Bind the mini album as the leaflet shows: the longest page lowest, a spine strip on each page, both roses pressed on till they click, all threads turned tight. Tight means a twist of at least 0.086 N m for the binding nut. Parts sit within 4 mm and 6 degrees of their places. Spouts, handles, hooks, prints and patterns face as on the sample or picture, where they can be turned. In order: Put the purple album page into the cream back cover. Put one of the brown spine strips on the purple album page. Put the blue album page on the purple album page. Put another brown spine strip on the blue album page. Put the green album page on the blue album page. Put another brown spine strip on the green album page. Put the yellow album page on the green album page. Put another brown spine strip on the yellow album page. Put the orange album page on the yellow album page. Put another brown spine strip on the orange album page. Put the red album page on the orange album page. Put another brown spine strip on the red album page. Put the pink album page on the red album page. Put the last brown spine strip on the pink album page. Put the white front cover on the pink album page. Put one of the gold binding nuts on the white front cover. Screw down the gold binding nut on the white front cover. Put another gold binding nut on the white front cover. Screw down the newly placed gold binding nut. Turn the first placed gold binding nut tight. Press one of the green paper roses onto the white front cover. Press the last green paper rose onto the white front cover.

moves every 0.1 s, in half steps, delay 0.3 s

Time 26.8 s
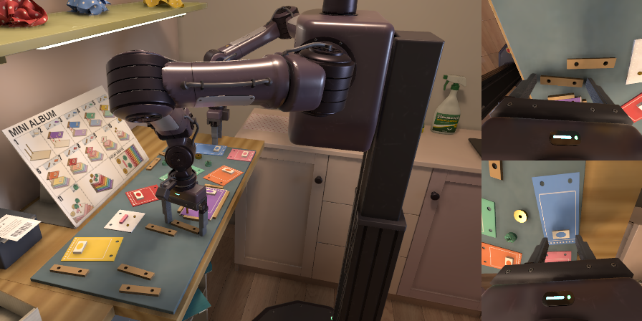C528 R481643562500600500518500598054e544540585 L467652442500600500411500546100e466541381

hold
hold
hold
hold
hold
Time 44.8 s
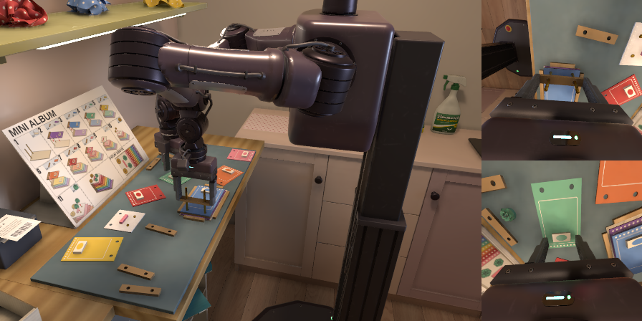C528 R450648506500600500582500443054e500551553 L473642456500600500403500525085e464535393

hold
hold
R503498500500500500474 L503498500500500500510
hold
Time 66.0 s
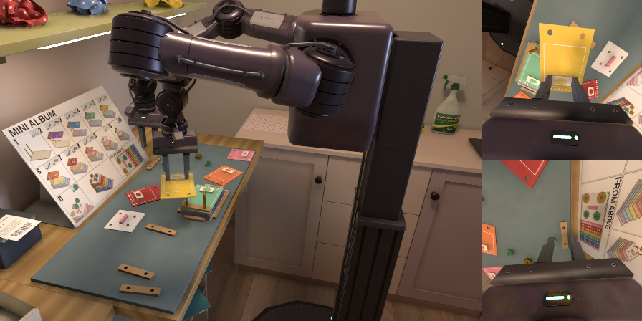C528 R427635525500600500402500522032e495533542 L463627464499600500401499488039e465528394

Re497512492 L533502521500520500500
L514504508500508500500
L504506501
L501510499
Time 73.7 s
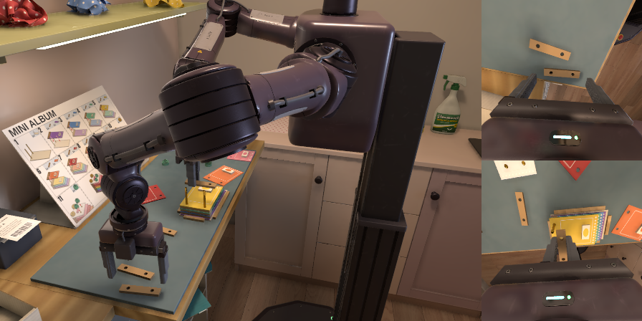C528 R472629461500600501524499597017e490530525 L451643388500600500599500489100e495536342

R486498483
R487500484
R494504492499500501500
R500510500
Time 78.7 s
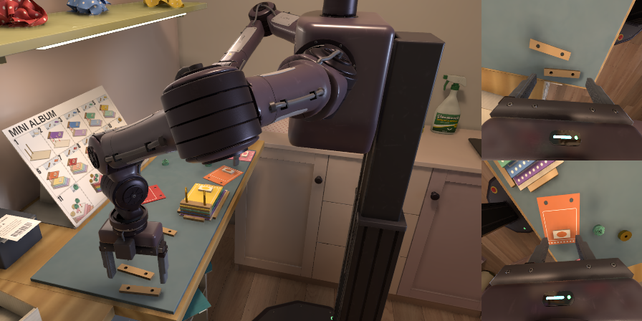C528 R493643519500600500419500559054e523536576 L451643388500600501599500489100e496536341

R501532501
R503532500
R503524500e493524499
R501514501e503522503
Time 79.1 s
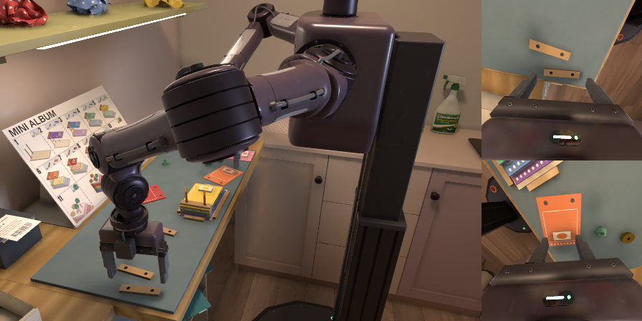C528 R493647519500600500418500558054e521539575 L451643388500600501599500489100e496536341

Re504514504
hold
R503500500
hold
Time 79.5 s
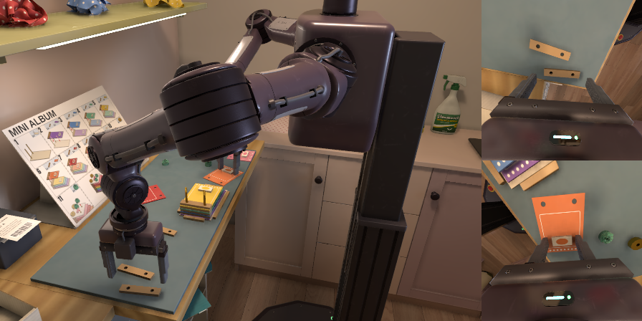C528 R493652519500600500418500558054e521543575 L451643388500600501599500489100e495535342

R503498500500500500474
hold
hold
R501500501
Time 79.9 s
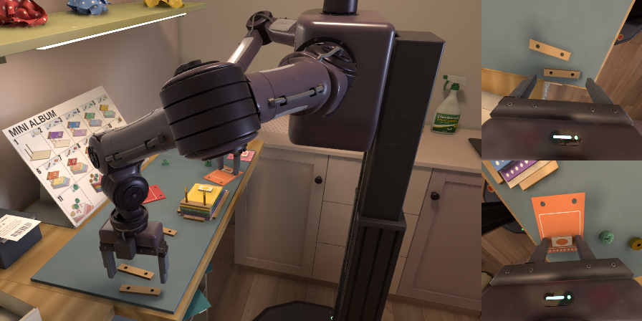C528 R493652519500600500418500558054e522543575 L451643388500600500599500489100e495535342

hold
hold
hold
hold
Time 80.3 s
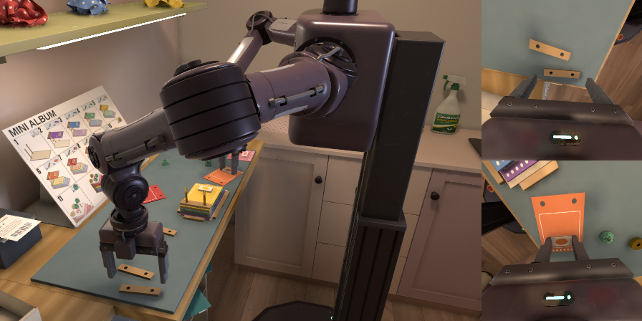C528 R493652519500600500419500558039e522543575 L451643388500600501599500489100e495535342

hold
R501486501
R501466499
R499440487500498500500
R494418472500494500500
R483412446500488500500
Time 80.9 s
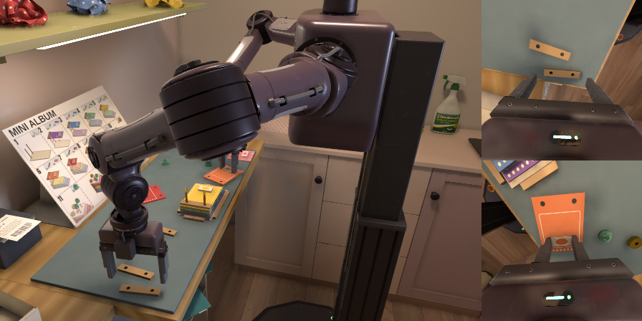C528 R493650519500600500419500558039e522543575 L451643388500600500599500489100e495535342

R473420419500482500500
R466444398500474500500e419464422
R462468385500470500500e412456398
R462486385500472500500e421468390
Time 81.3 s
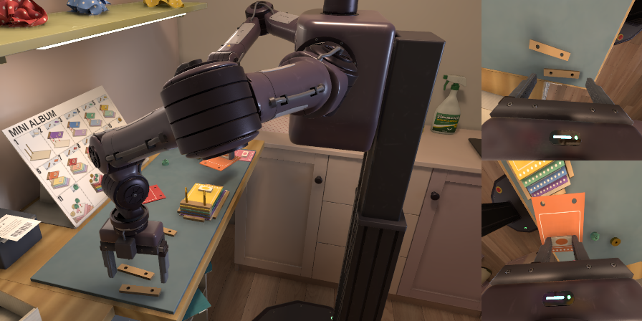C528 R489631507499600500414500550039e516533570 L451643388500600500599500489100e495535342

R465496391499474501500e436490397
R475500412497480500500
R482500439497486500500
R489500466499492501500
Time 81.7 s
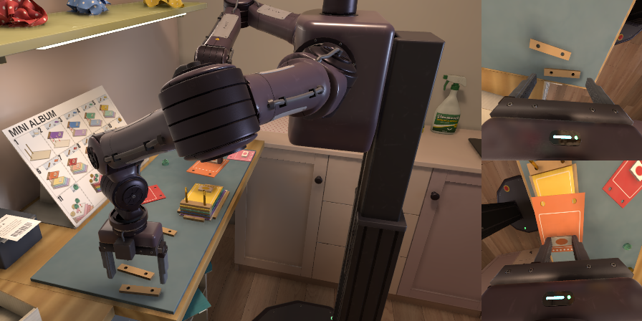C528 R480627482500600501405500531039e498527547 L451643388500600501599500489100e495536342

R496504487499496501500
R500508497
R503510500
hold
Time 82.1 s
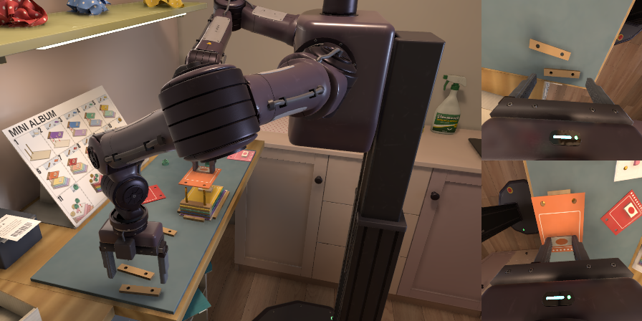C528 R477627473500600500403500524039e494528539 L451643388500600501599500489100e495536342

hold
hold
R503500503
R504504504
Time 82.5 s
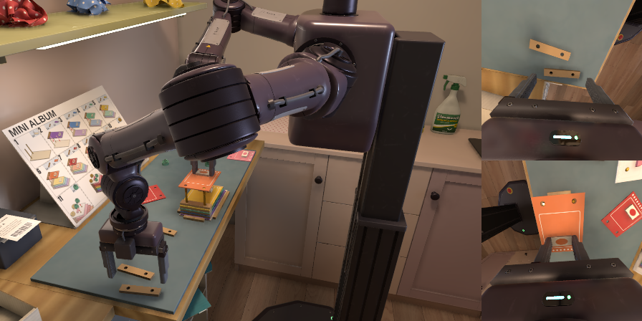C528 R477629472500600499403500524039e494529538 L451643388500600501599500489100e495536342

R504512504
R503520503
R501522501
R501520501
hold
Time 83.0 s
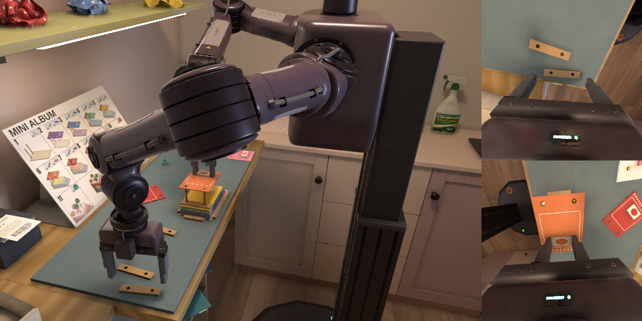C528 R478630473500600499403500524039e494530538 L451643388500600501599500489100e495536342

hold
hold
R503508500 L504502501
R503518500 L504510501e493510504
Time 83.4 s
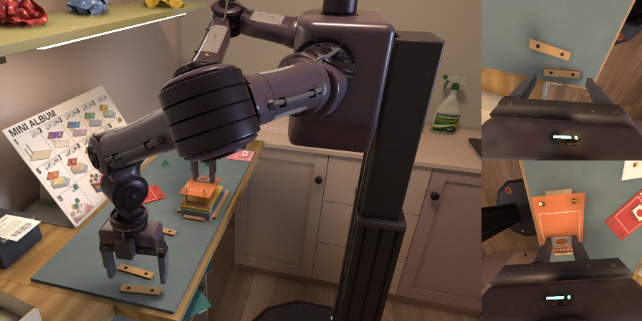C528 R477634473500600499403500524039e493532538 L451643388500600501599500489100e495536342

R503526503 L501524501e492518503
R503530503 L501532501e489522506
R501522501 L503532500e489520508
Re499506493 L503526500e489514506
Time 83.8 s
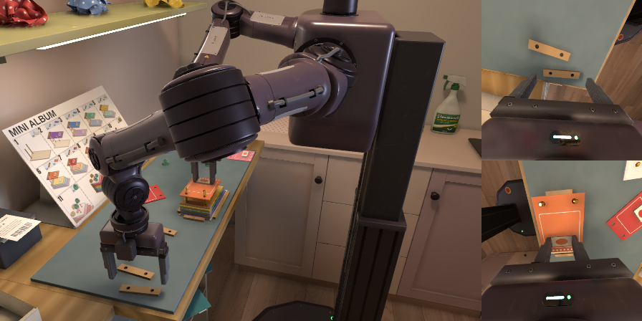C528 R478637473500600499403500524039e493534537 L451645388500600500599500489100e495538342

R504500501 L503512503e493512504
L503504503e494510503
L503502500e497506503
hold
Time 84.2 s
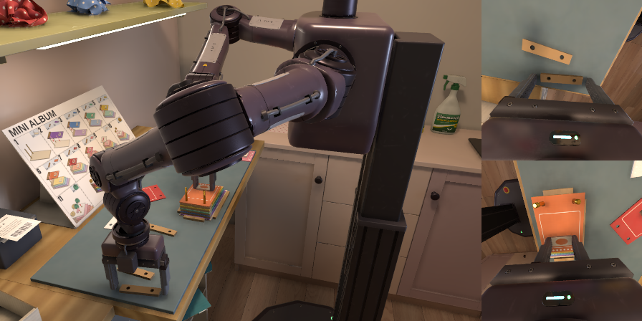C528 R477641473500600500403500524039e492536537 L451652388500600500599500489100e494541342

R501498501
R501498501500500500510 L503498503500500500474
hold
hold
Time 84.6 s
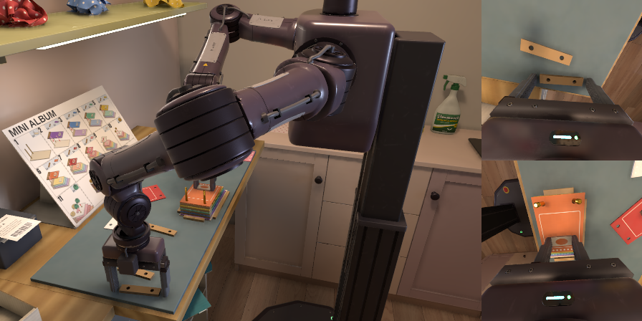C528 R478641473500600500403500524039e492536536 L451653388500600500599500489100e494542342

hold
hold
hold
hold
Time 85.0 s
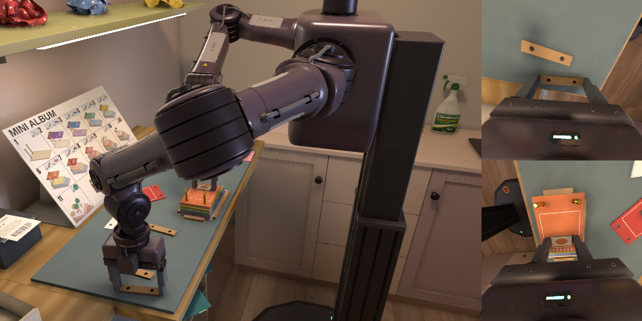C528 R478641473500600500403500524049e492536536 L451653388500600501599500489086e493542342

hold
R501488501500502500500
R501476501500506500505
R499480501500520500500
R494488503500540500500 L503494500
R489494506500566500500 L501484501
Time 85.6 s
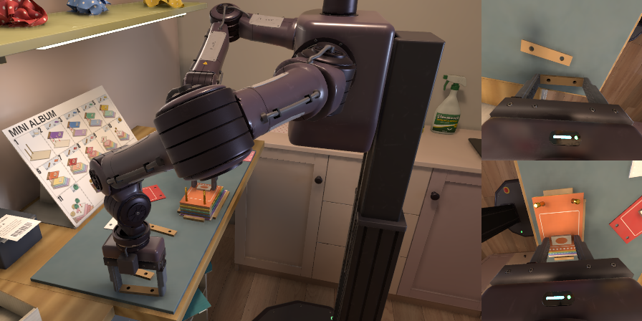C528 R477638473500600500403500526049e493534537 L451653388500600501599500489085e493542342

R482498507500588500500 L501466504e508506492
R473500510500598500500 L506440514e514496492
R469500511500602500500e500510503 L514418528e506484497
R465498513500604500500e499500496 L520404557499504501500
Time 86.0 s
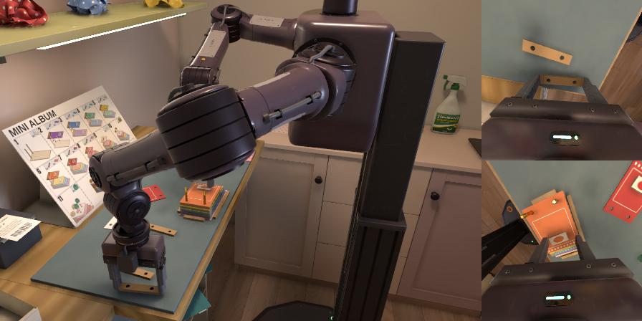C528 R474637474500600500426500567054e493537538 L451649388500600501599500489085e495542341

R458498514501604501500e497506497 L528404582499506499500
R451498516501604501500e496500490 L535420603499506499500
R446500517500604500500e496502487 L538442617500506500500e434454564
R446500517500604500500e494502486 L542468622500508500500e426456579
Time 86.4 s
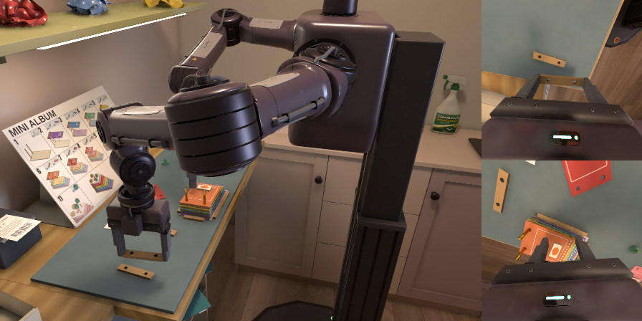C528 R467637476500600500486500599054e493539539 L454632397499600501599501487085e496539340

R448498516500604500500e494502483 L542488622501510499500e426460596
R448498516501604501500e493508482 L542498622501508499500e432462607
R449498514501604501500e492506480 L540498619500508500500
R452498517500604500500e493504476 L538498612
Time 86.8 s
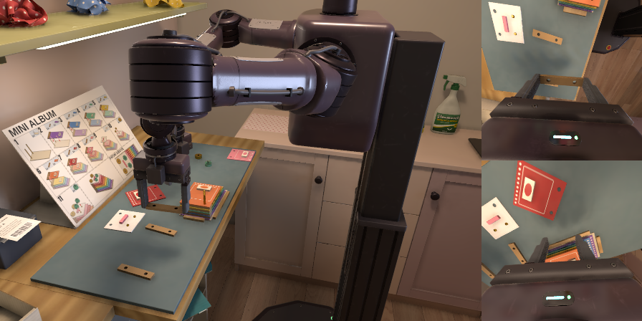C528 R453637480500600500569500572054e492539536 L463622426500600500598500481085e479528359

R455498514500604500500e492504475 L535500598503504500500
R460498511501604501500e492512477 L525500571503504500500
R466498508501604501500e493512476 L517498545
R472498508501602501500e492508480 L510502521500502500500
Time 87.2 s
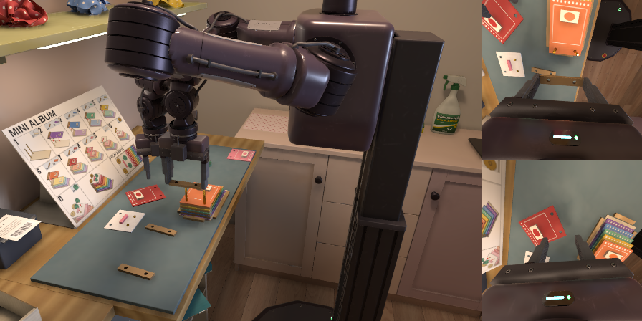C528 R442637483501600500600499500054e490541531 L471622450500600500597500476085e468524382

R479498507500596503500e496504484 L503508506
R486498506499578501500e497508489 L503510500
R490498504500554500500
R499500501500530500500 L503502500
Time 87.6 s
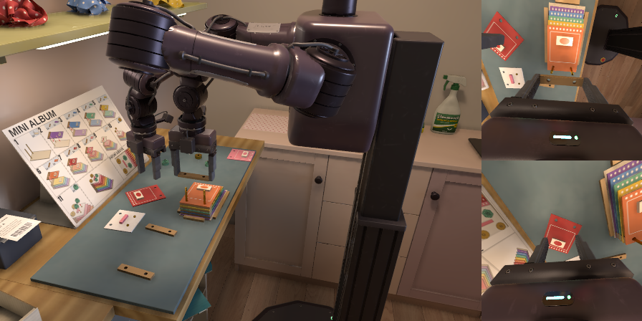C528 R435637484500600501578500437054e490542528 L473622456500600500597500475085e467524389

hold
R503498503500502500500
hold
hold
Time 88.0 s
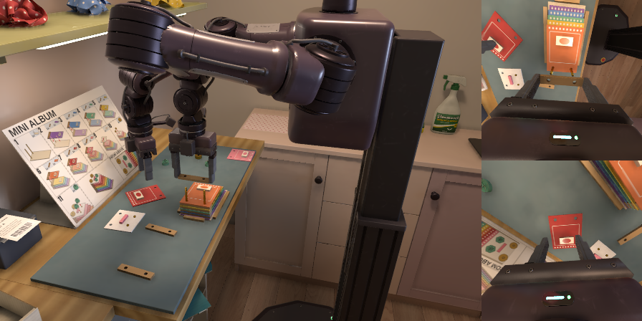C528 R433637485500600500551500414054e489543527 L473623456500600500597500475085e466525389

hold
hold
R504498499
L503500500
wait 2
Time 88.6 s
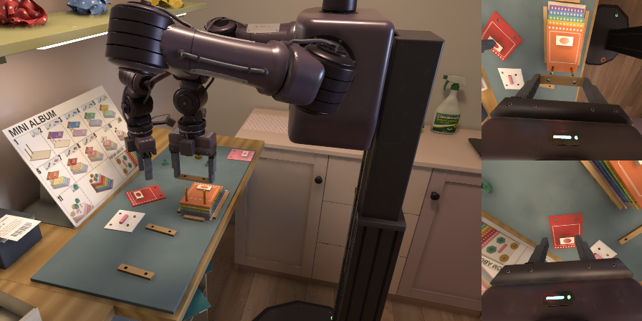C528 R433637485500600500550500414054e489544527 L473623456500600500597500475085e466525389

hold
L503504500
L503512500500498500500
L503524500
L503534500
L504538501
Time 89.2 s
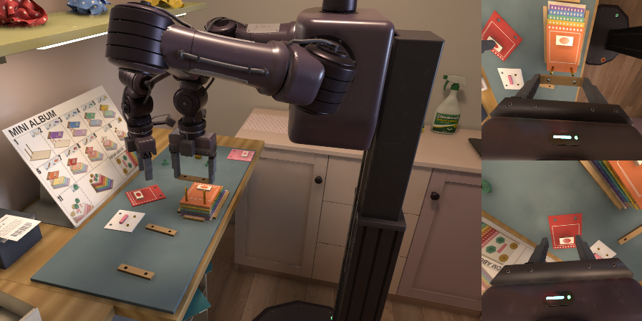C528 R433637485500600500550500414054e489543527 L473624456500600500597500475085e466525389

L503534503
L501524501
L503512500
hold
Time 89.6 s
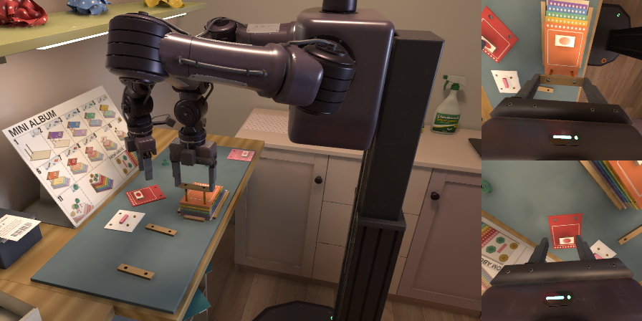C528 R433637485500600500550500414054e489543527 L473631456500600500597500476085e465529391

L503500500
hold
hold
L503506500
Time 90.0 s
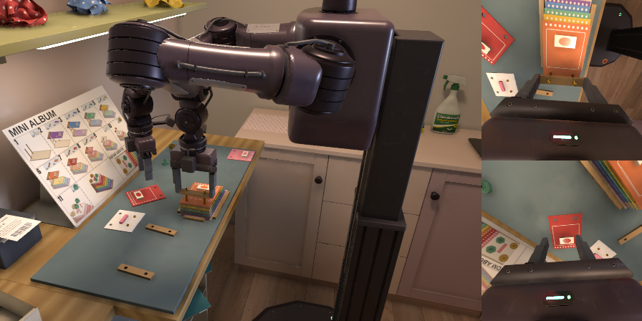C528 R433637485500600500550500414054e489543527 L473635456500600500597500476085e464531391

L503516500500502500500
L501524501
L501526501
L503518503
L503506500500500500510
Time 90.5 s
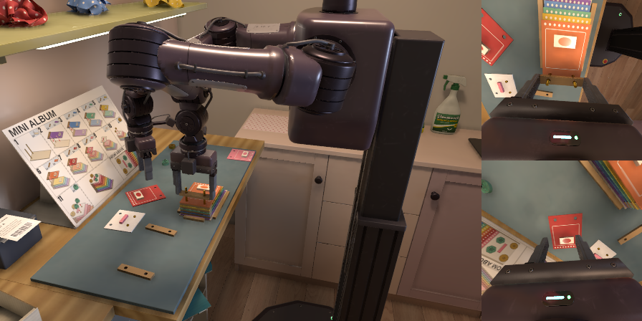C528 R433637485500600500550500414054e489543527 L473637456500600500597500475085e464533392

L503500500
L503500500
hold
hold
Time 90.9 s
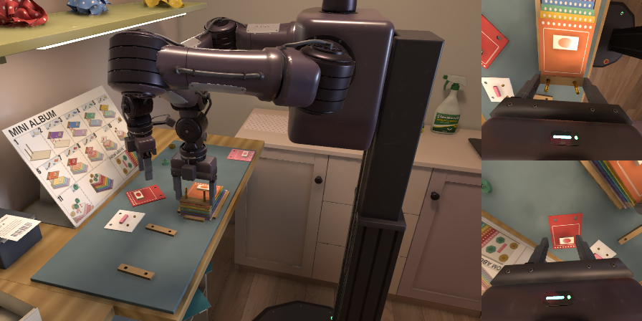C528 R433637485500600500550500414054e489543527 L473641456500600500597500475085e464535393

hold
hold
hold
L503484500
R501500499 L503468500
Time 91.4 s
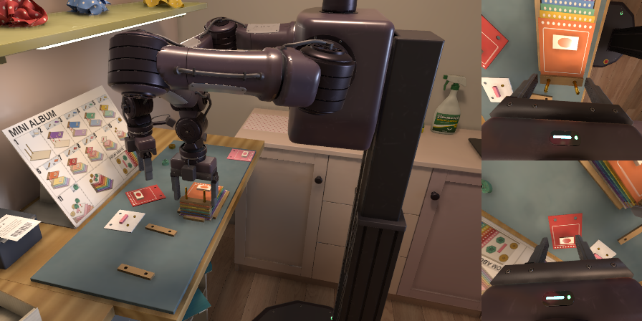C528 R433637485500600500550500414054e489543527 L473641456500600500597500475095e464535393

R496504490e497500475 L501450501
R489512480e496502456 L501442499501500501505
R479522473e497514438 L497458489
R476530470 L490482473
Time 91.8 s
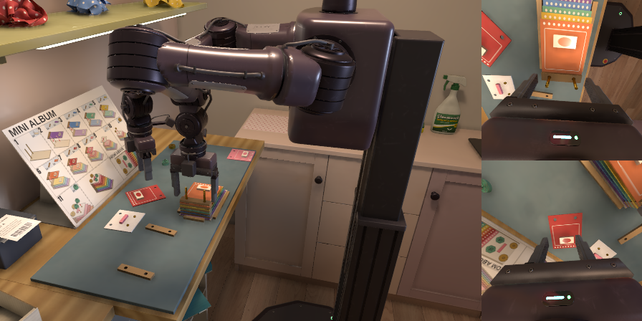C528 R432638484500600500550500414054e489543525 L473635456500600500597500475095e464532391

R486522480 L476498448499502499500
R497508494 L460508424499504499500
L452516407499504501500e528502418
L449524395499504501500e535504417
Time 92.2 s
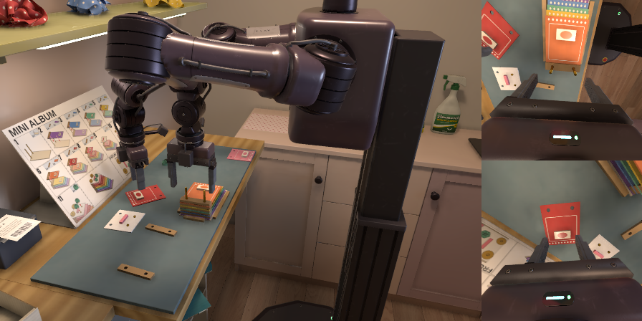C528 R428643479500600500550500414054e488546515 L471629452500600501597500474100e466528387

L448532391500506500500e541528414
L446536390500506500500e545538415
L446536393499506501500e544540431
L452532401e538532448
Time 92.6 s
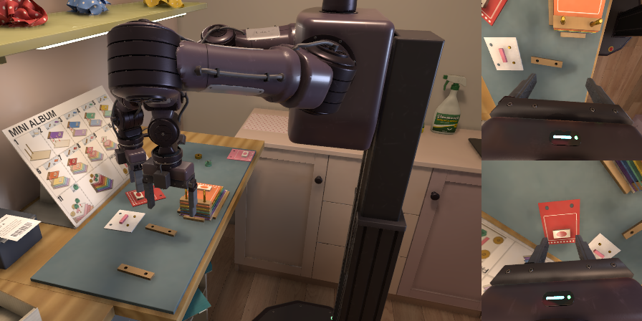C528 R428643478500600500550500414054e488547513 L460634430500600500596500471100e472529369

R506498503 L463524421499504501500
L475514446
L487506473
L494500492500500500500
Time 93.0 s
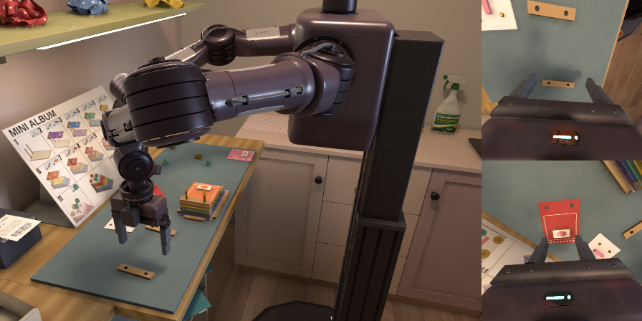C528 R427643478500600500550500414054e488547513 L448642407500600500595500468100e482537352

hold
hold
L504498501
hold
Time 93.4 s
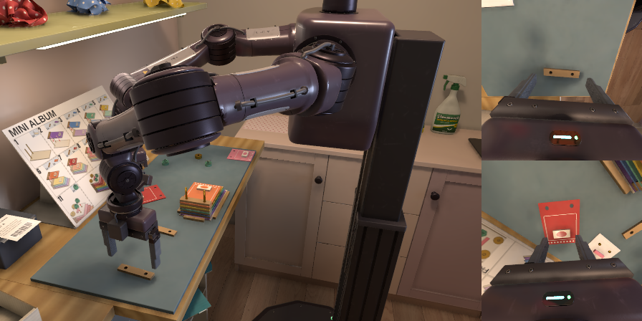C528 R428643478500600500550500414054e488547513 L445643401500600500594500467100e485538349

hold
hold
hold
R506498503 L503498503
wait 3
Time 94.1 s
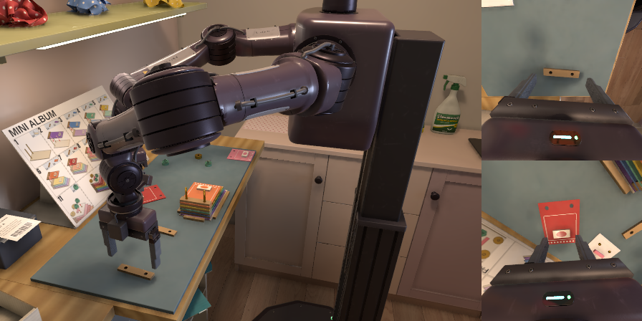C528 R428643478500600500550500414054e488547514 L445643401500600500594500467100e485538349

R503504503
R504512504
R506522503 L501498501
R504530501
R504530501
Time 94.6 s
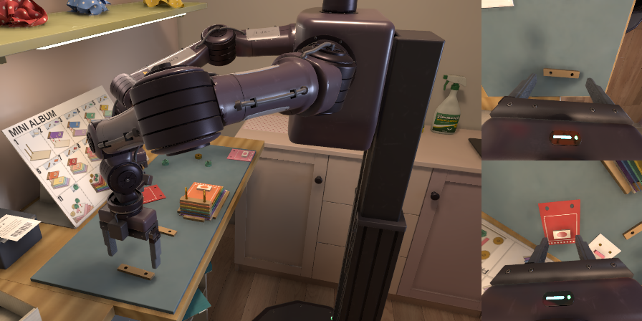C528 R428644479500600500550500414054e488547513 L445643401500600500594500467100e485538350

R504524501
R506514503
hold
hold
